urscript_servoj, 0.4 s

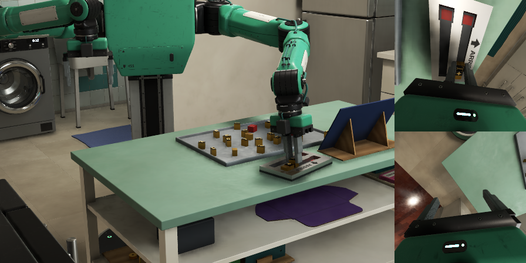R joints 96 43 -84 103 -84 99 -119, 574 -199 1100, 0 0 -100, 0 100 0, 110. L joints 84 33 -97 54 85 -75 -30, 789 352 902, 11 8 -99, 79 60 14, 20. Torso joints 658. Base. Camera 2295 -88 1450, -95 11 -29, 12 99 -2
servoj([1.6707, 0.7527, -1.4596, 1.8045, -1.4598, 1.7273, -2.0768]) # right
rq_move(0) # right
servoj([1.4706, 0.5704, -1.6893, 0.9428, 1.4812, -1.3054, -0.5169]) # left
rq_move(208) # left
set_torso([0.658])
set_base([0.000, 0.000, 0.0000])

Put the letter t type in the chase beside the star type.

servoj([1.4491, 0.5251, -1.6519, 0.8141, 1.5595, -1.3633, -0.6209]) # left
rq_move(255) # left
